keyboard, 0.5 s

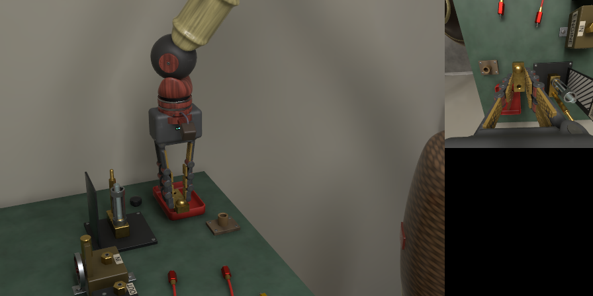R -82 553 989, 0 100 0, -92 0 -39, 25. Camera 654, 1 42 91, 100 -1 0

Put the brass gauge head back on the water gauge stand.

> a55 r67 w7 x8
